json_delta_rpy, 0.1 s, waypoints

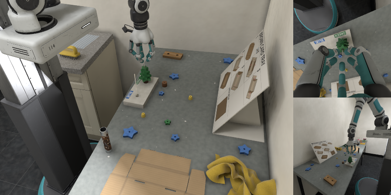R 293 325 968, 0 0 -100, 90 43 0, 31, tips 0 -23 147, 23 -7 147, 14 19 147, -14 19 146, -22 -7 147. Base. Camera 818 -552 1568, -40 66 -64, 88 46 -7

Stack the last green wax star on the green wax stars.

{"arm": {"position": {"x": 28.4, "y": -27.0, "z": 19.1}, "rotation": {"roll": -0.2, "pitch": 0.1, "yaw": -0.3}, "grip": 0.19, "thumb": {"thumb_x": 0.0, "thumb_y": -0.1, "thumb_z": 0.0}, "index": {"index_x": 0.1, "index_y": -0.1, "index_z": 0.0}, "middle": {"middle_x": 0.2, "middle_y": 0.0, "middle_z": 0.0}, "ring": {"ring_x": 0.5, "ring_y": -0.2, "ring_z": 0.2}, "little": {"little_x": -0.8, "little_y": 0.0, "little_z": 0.0}}, "base": {"forward": 0.6, "left": -0.1, "turn_left": 0.0}}
